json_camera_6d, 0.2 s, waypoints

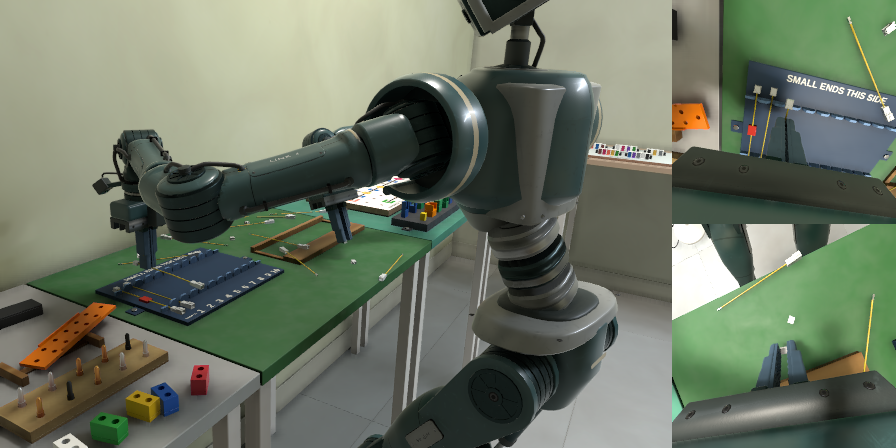R 17 27 1235, 26 97 4, -65 21 -73, 10. L -344 68 1025, -4 95 30, 50 -24 83, 1. Base. Camera 446, 4 -95 -30
{"right": {"position": [0.017, 0.027, 1.235], "rotation": [0.714, -0.162, -0.681, -0.651, 0.206, -0.731], "gripper": 0.010}, "left": {"position": [-0.344, 0.068, 1.025], "rotation": [-0.866, -0.182, 0.465, 0.498, -0.241, 0.833], "gripper": 0.001}, "base": [0.000, 0.000, 0.000]}

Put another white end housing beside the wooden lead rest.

{"right": {"position": [0.011, 0.029, 1.232], "rotation": [0.810, -0.193, -0.553, -0.509, 0.236, -0.828], "gripper": 0.000}, "left": {"position": [-0.343, 0.068, 1.025], "rotation": [-0.867, -0.182, 0.465, 0.497, -0.241, 0.833], "gripper": 0.000}, "base": [0.000, 0.000, 0.000]}
